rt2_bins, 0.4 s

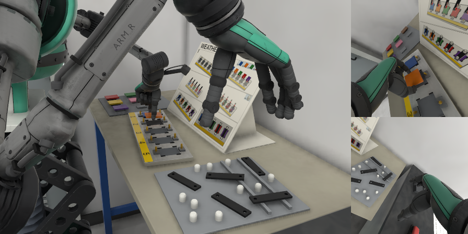R 321 -433 265, 0 0 -100, 100 0 0, 96, tips 15 -12 123, 21 106 124, 4 106 125, -13 107 122, -28 104 102. L 402 176 50, -4 1 -100, -15 -99 0, 25, tips 14 -19 124, 15 -72 125, 6 -45 62, -10 -43 56, -22 -42 51. Base. Camera 65 -768 413, 39 85 -35, 91 -41 0

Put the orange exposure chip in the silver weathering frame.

0 128 128 128 128 128 128 0 128 128 128 128 128 128 128 128 128 128 128 128 128 128 128 128 128 127 128 128 128 229 128 128 128 128 128 128 128 128 128 128 128 128 128 128 128 128 128 128
